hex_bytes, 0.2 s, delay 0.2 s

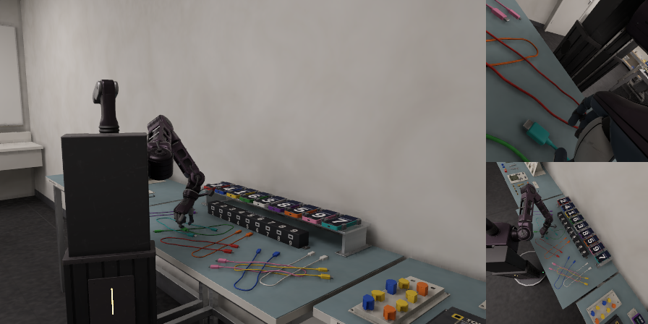R -225 534 1568, 0 100 0, -47 0 -88, 20, tips 14 17 90, 14 62 91, 6 36 62, -8 34 56, -18 33 50. Base. Camera 569, 0 17 99, 100 -1 0

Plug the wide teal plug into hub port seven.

800800800800800800D737FE8427FA8037B97FF800800800800800800800800800800800800
